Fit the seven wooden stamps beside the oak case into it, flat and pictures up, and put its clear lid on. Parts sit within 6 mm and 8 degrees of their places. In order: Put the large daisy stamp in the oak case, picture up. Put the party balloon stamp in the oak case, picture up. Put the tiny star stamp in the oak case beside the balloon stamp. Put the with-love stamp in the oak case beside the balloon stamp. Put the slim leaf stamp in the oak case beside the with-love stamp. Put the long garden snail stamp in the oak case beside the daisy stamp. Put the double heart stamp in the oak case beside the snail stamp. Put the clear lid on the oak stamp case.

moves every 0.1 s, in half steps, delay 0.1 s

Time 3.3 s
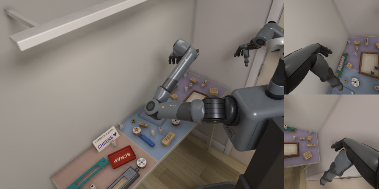C540 R641681527500600499486501599096t517487622i529606623m506607625r482607621e722662468 L541678516499600500513500401096t517513622i529394623m506393625r482393621e503684431

B499500521
B500500531
R496504507 L497502505 B500500541
R496504507 B500500550
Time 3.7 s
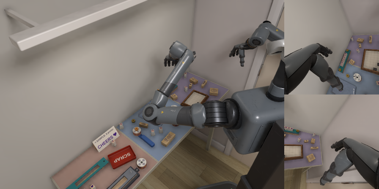C540 R629680527500600500477500597096t517487622i529606623m506607625r482607621e714662476 L530677507499600500522501402096t517513622i529394623m506393625r482393621e499684419

L497500497 B500500557
R498496493 B500500564
B500500570
R498498499 B500500575
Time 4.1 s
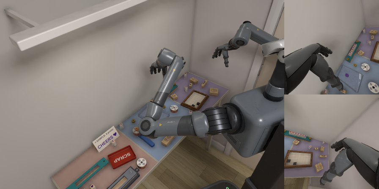C540 R601680526500600500459500591096t517487622i529606623m506607625r482607621e695662492 L508677487499600500540501408096t517513622i529394623m506393625r482393621e495685396

L499500502 B500500578
B500500580
R499500497 B500500579
L501498496 B500500577
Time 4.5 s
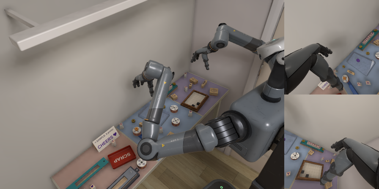C540 R568680518500600499439500579096t517487622i529606623m506607625r482607621e667662507 L487677458499600500561500420096t517513622i529394623m506393625r482393621e496685366

B500500574
B500500570
B500500564
L501500502 B500500556
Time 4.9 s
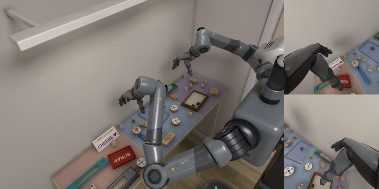C540 R541680503500600500423500564096t517487622i529606623m506607625r482607621e640662514 L475677427499600500576501435096t517513622i529394623m506393625r482393621e504685339

R503498500 L501500502 B500500547
B500500538
R504500502 L502498503 B500500528
B500500518
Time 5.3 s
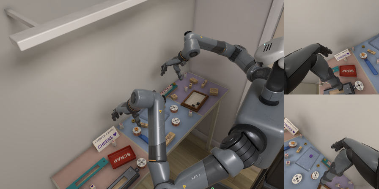C540 R527680492500600500416500554096t517487622i529606623m506607625r482607621e624662516 L471677409499600500584501445096t517513622i529394623m506393625r482393621e510685325

R503500505 L502500503
R502500503 L502500503
hold
hold
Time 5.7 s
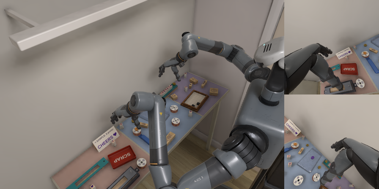C540 R526680492500600500415500553096t517487622i529606623m506607625r482607621e623662516 L471677408499600500584501446096t517513622i529394623m506393625r482393621e511685324

hold
hold
hold
Rr501494501
Rr503467498
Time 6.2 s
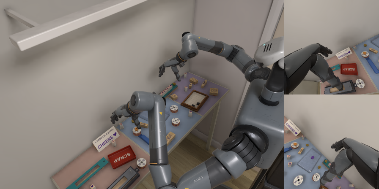C540 R526680492500600500415500553096t517487622i529606623m506607625r482607621e623662516 L471677408499600500584501446096t517513622i529394623m506393625r482393621e511685324

Rr505439475
Rr504446454
Rr502471452
Rr500493474
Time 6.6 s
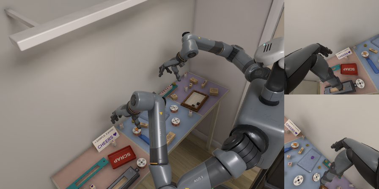C540 R527680492500600500415500553096t517487622i529606623m506607625r487543587e623662516 L471677408499600500584501446096t517513622i529394623m506393625r482393621e511685324

Rr500498492
Rr500500495
hold
R500500496498500501500
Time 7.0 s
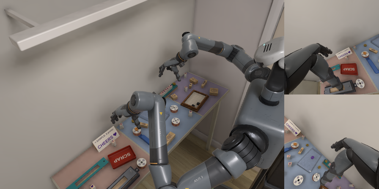C540 R526680492500600500415500553096t517487622i529606623m506607625r487540569e623662516 L471677408499600500584501446096t517513622i529394623m506393625r482393621e511685324

R496502489493500504500
R492506479485500506500
R490508471479500508500e504510500
R488506463474500511500e507508500
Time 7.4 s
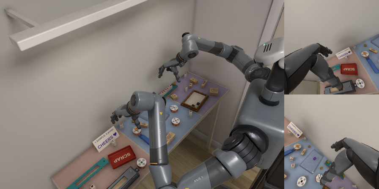C540 R525681488497600492415502553096t517487622i529606623m506607625r487540567e623664515 L471677408499600500584501446096t517513622i529394623m506393625r482393621e511684324

R487504454468502512500e503514498
R486502445460504514500e505522497
R485496439451506515500e507526496
R485490435444508515500e510528497
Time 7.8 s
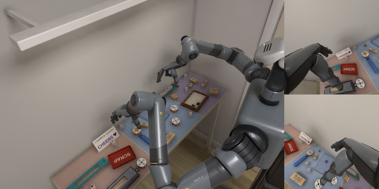C540 R522681476487593466416508554096t517487622i529606623m506607625r487540567e625668515 L471677408499600500584501446096t517513622i529394623m506393625r482393621e511684324

R484480433436510517500e514528496
R485470435428512515500e516532495
R488456440419514513500e517536493
R488444449411518511500e517538490
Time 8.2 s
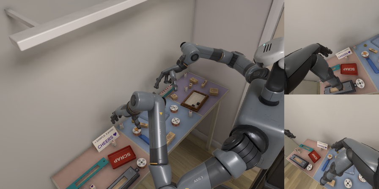C540 R518675460473562427419527552096t517487622i529606623m506607625r487540567e627675514 L471677408499600500584501446096t517513622i529394623m506393625r482393621e511684324

R489432465404522506500e519540489
R490424487394524502500e522542487
R489418513386526500500e526544485
R491420545380528497500e529546483
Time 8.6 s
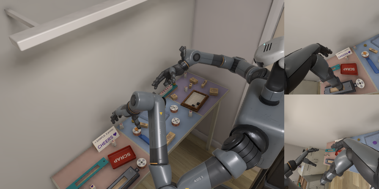C540 R515657454457496410425558533096t517487622i529606623m506607625r487540567e632683511 L471677408499600500584501446096t517513622i529394623m506393625r482393621e511684324

R493428574372528492500e530546480
R494442596368528489500e529544478
R498460594376522487500
R502472573391510488500
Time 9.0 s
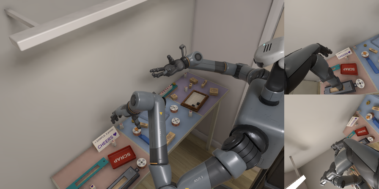C540 R513640473439432459433572482096t517487622i529606623m506607625r487540567e638691507 L471677408499600500584501446096t517513622i529394623m506393625r482393621e511685324

R504478554399502490500e504524486
R504482546402498491500e502522487
R507486543401496493500e500520488
R511492542398492497500
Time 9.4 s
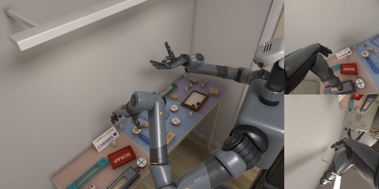C540 R513635487432429517437544436096t517487622i529606623m506607625r487540567e639696505 L471677408499600500584501446096t517513622i529394623m506393625r482393621e511684324

R511498542398490500500
R512502540398488500500e504514491
R512506537398486504500e506514490
R515508533397484510500e504518486
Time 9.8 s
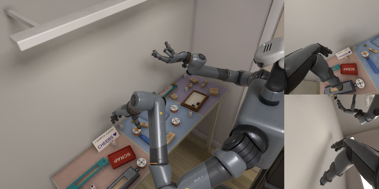C540 R516636498428460557444484419096t517487622i529606623m506607625r487540567e640699502 L471677408499600500584501446096t517513622i529394623m506393625r482393621e511684324

R517510532396484513500e503520485
R516512530398484516500e504518486
R516512528400484519500e504518486
R521514536399490522500e504520484
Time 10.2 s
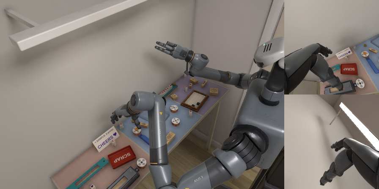C540 R519640506423501563458424450096t517487622i529606623m506607625r487540567e640703499 L471677408499600500584501446096t517513622i529394623m506393625r482393621e511685324

R539532577404512522500e512526477
R570566635430550507500e523532468
R605598666458576480500e532536460
R632620661470582462500e535534456
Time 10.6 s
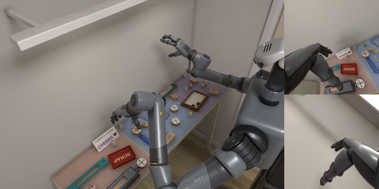C540 R531652528435534568464407512096t517487622i529606623m506607625r487540567e645710493 L470677408499600500584501446096t517513622i529394623m506393625r482393621e511684324

R651632634471578450500e535530456
R665638602466572443500e533528457
R672636571463566441500e531524458
R676632542458558441500e531520458
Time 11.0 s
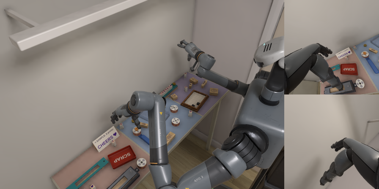C540 R567682555496565576453432556096t517487622i529606623m506607625r487540567e653716483 L471677408499600500584501446096t517513622i529394623m506393625r482393621e511685324

R676624515454552441500e529516459
R672616489449548449500
R651612473446546479500e533510457
R599592474458544515500e528508465
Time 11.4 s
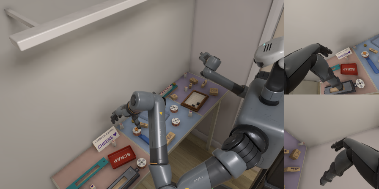C540 R606709555546579540463475590096t517487622i529606623m506607625r487540567e661719473 L471677408499600500584501446096t517513622i529394623m506393625r482393621e511684324

R546562484475538536500e519504477
R520542491486532539500e516500484
R512534493491530536500e514500485
R510530494492528533500e512500486
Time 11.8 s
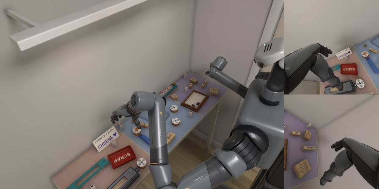C540 R616723550531594513494488599096t517487622i529606623m506607625r487540567e665719468 L471677408499600500584501446096t517513622i529394623m506393625r482393621e511685324

R510526494492526530500e511500487
R510520494492524526500e512498488
R509518495494520522500e510498489
R507514496496518516500e508500490
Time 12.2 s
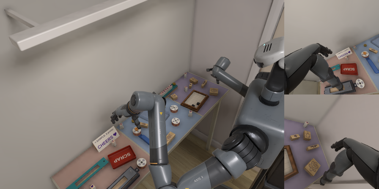C540 R618728548511599504516495599096t517487622i529606623m506607625r487540567e668719465 L471677408499600500584501446096t517513622i529394623m506393625r482393621e511684324

R505510497496516514500e506500494
R505508497497512511500e506500494
R503508498498508508500e504500495
R502504499
